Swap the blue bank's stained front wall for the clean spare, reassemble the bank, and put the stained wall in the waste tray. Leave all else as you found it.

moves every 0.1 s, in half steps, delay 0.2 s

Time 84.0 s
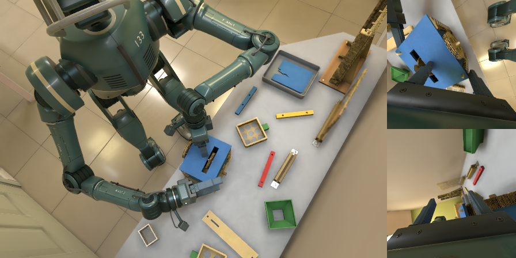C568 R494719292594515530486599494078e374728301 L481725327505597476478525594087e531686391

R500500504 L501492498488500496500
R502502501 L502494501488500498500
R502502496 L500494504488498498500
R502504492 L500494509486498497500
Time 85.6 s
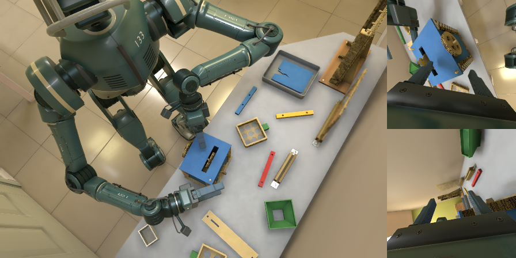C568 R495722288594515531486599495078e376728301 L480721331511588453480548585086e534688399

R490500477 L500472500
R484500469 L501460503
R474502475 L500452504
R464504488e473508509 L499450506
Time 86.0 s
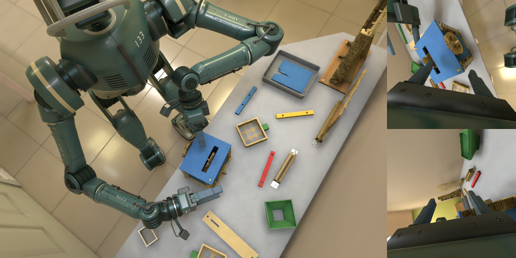C568 R493722284594515531485599495078e376727300 L480716331511587453480548585086e535685398

R448506509e451512515 L497446514
R436508523 L496442525
R430508536 L494440533
R429508537 L494442537e506456505
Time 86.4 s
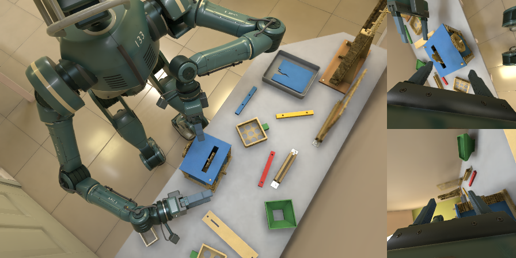C568 R482723285594515531485599495078e366729302 L479705334511587453480548585086e535678397

R429508537 L495450536e506448514
R431510538 L496458529e503448515
R435508534 L496470521e503462513
R441508530501500498500 L498484512
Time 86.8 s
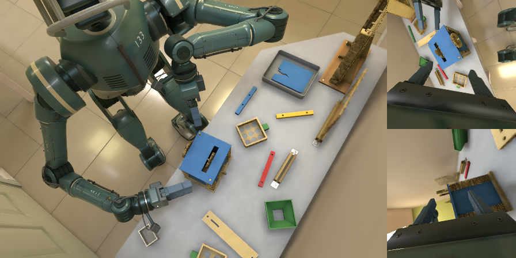C568 R467725293594516531485599495078e349729308 L478694342511587453480549585086e536668400

R453506525 L500494504
R465504520500500500500 L500498500
R476504512
R485502508 L500500500
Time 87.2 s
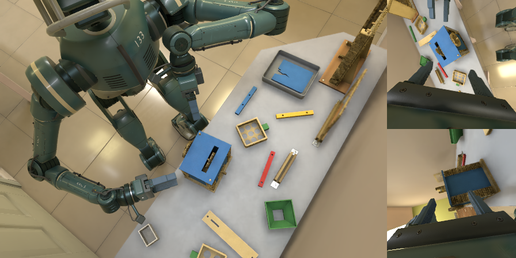C568 R457726299594515531486599495078e338727313 L478691343511587453480548585086e536666400

R493502505
R497500501
hold
hold
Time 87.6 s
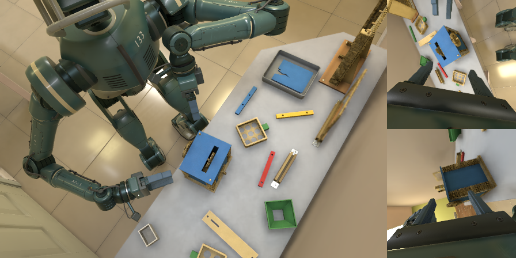C568 R455726300594515531486599495078e336727314 L478691343511587453480548585086e536666400

L502506492504500500524
L503514481510500503500
L507526465516500504500
L509534453522500505500
L512540443529500506500
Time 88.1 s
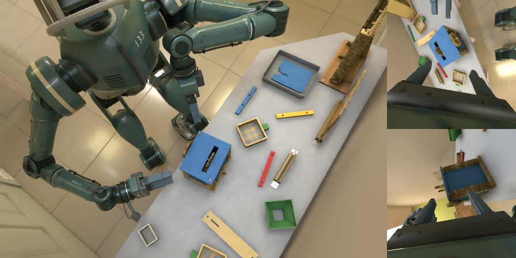C568 R455726300594515531486599495078e336727314 L478693341510590457480544587100e535667398

L512544438530500507500
L512544438529500506500
L511542440529500506500
L512542443529500506500e468494452
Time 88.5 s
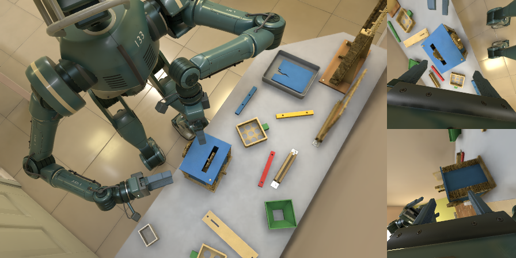C568 R455726300594515531486599495078e336727314 L481702329506597477478524595110e531671388

L512542446526500507500e470490458
L510542458518500505500e476502467
L505546473512500504500e483516476
L502546488
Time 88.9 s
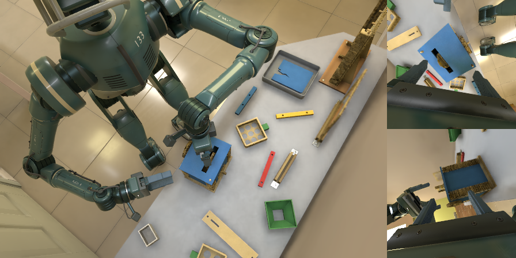C568 R455726300594515531486599495078e336726314 L483711317501600496477504597110e525671379

L500542496
L500532500
L499526502
L500520500
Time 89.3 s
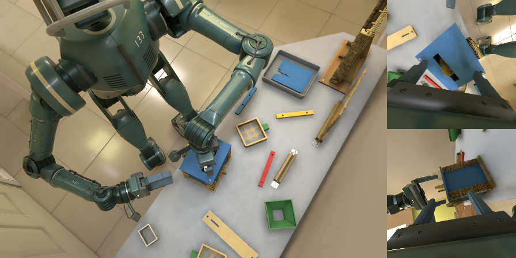C568 R455726300594515531486599495078e336726314 L484720314500600500478500597110e524675377

L500518500
L500520500
L500524500
hold
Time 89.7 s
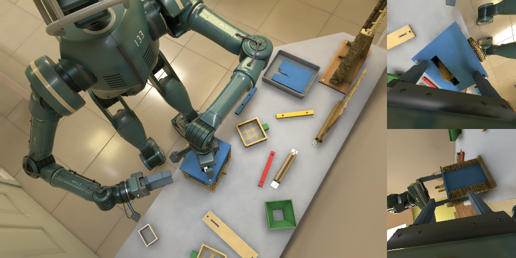C568 R455726300594515531486599495078e336726314 L484722315500600500477500597110e524675378

hold
L500518500
L500508500
L500492500
L500472500
L500452500
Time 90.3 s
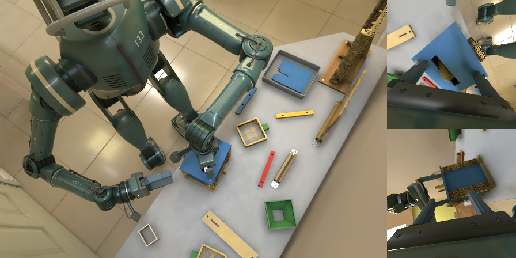C568 R455726300594515531486599495078e336727314 L484721315500600500477500597110e524675378

L500446504496500498500
L498444512490500497500
L498442521484500496500
L496440529478500495500
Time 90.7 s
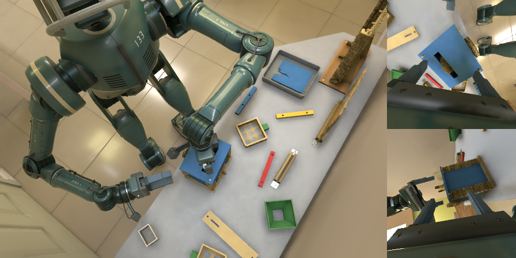C568 R455726300594515531486599495078e336726314 L483711316501600497477504597110e525670378

L494440533476500494500
L495448531478500495500
L496458525479500496500
L498472517486500497500
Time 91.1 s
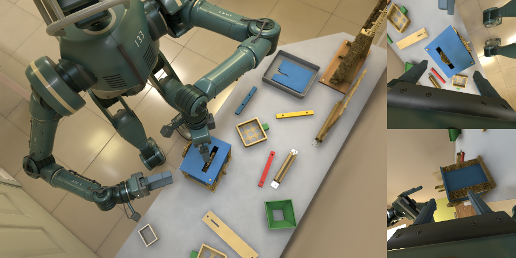C568 R455726300594515531486599495078e336726314 L482699322505598480478520595110e529665386

L499482511492500498500
hold
hold
hold
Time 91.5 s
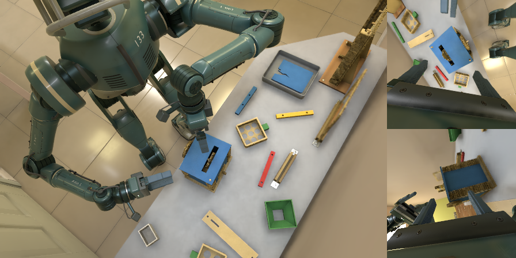C568 R455726300594515531486599495078e336726314 L482695325506596473478528594110e531663389

hold
L499500502
hold
hold
hold
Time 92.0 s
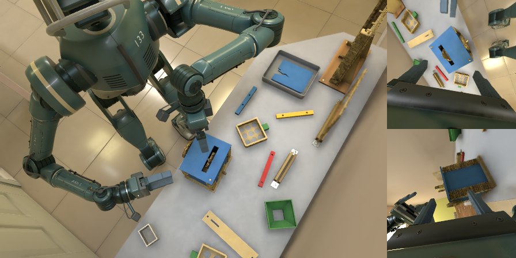C568 R455726300594515531486599495078e336726314 L482695325506596473478528594110e531663389

hold
hold
hold
hold
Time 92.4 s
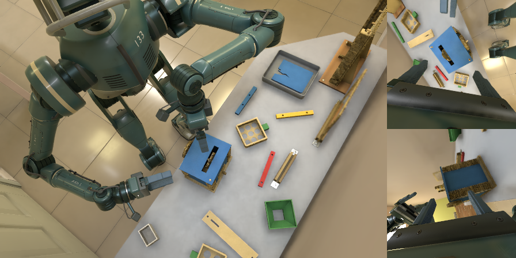C568 R455726300594515531486599495078e336726314 L482695325506596473478528594110e531663389

hold
hold
hold
hold
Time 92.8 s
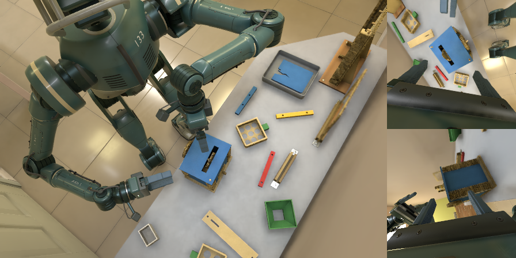C568 R455726300594515531486599495078e336726314 L482695325506596473478528594110e531663389

done
